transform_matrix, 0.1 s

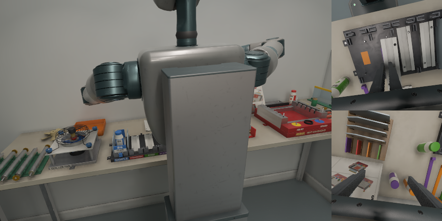R 603 -301 169, 0 0 -100, 0 100 0, 128. L 432 49 89, 1 0 -100, 6 100 0, 11. Base. Camera -562 174 601, 91 -14 -38, -18 -98 -6
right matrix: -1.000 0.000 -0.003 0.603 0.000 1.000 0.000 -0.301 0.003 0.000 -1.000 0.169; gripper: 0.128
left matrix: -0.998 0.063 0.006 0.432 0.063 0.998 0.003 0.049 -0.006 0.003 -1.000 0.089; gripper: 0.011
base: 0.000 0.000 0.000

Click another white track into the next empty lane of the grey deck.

right matrix: -1.000 0.000 -0.002 0.603 0.000 1.000 -0.001 -0.301 0.002 -0.001 -1.000 0.169
left matrix: -1.000 0.014 0.001 0.408 0.014 1.000 -0.003 0.033 -0.001 -0.003 -1.000 0.070; gripper: 0.000
